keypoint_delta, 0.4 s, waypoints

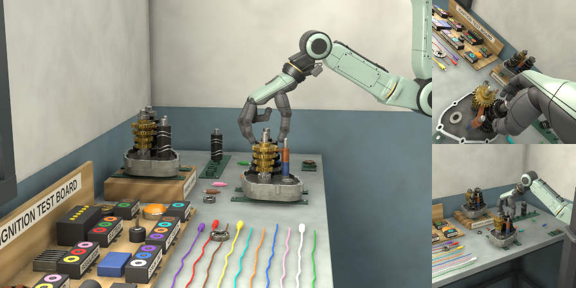R 129 304 1539, 0 100 -1, -100 0 -2, 56, tips 19 19 149, 31 93 150, 8 94 150, -13 48 80. Base. Camera 457, 0 21 98, 100 0 0

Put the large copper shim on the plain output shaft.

R502455504496501501505501501t500500501i500501500m500500500r500500500 B500500500
